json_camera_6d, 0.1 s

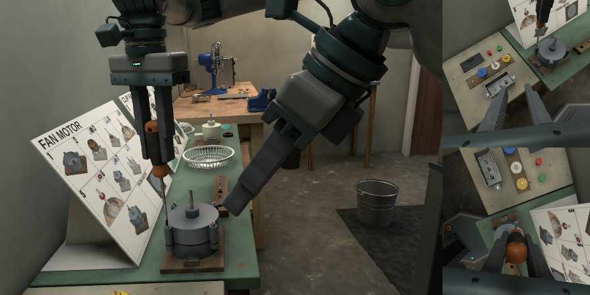R -110 9 566, 5 95 31, -87 -11 48, 32. L 27 56 393, -46 73 51, 47 -29 83, 35. Base. Camera 403, -5 -95 -30
{"right": {"position": [-0.110, 0.009, 0.566], "rotation": [-0.492, 0.292, -0.820, -0.869, -0.107, 0.483], "gripper": 0.032}, "left": {"position": [0.027, 0.056, 0.393], "rotation": [-0.755, -0.623, 0.206, 0.468, -0.291, 0.834], "gripper": 0.035}, "base": [0.000, 0.000, 0.000]}

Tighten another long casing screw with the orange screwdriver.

{"right": {"position": [-0.109, 0.011, 0.568], "rotation": [-0.923, 0.160, -0.351, -0.383, -0.262, 0.886], "gripper": 0.022}, "left": {"position": [0.027, 0.056, 0.393], "rotation": [-0.755, -0.622, 0.207, 0.468, -0.291, 0.834], "gripper": 0.035}, "base": [0.000, 0.000, 0.000]}
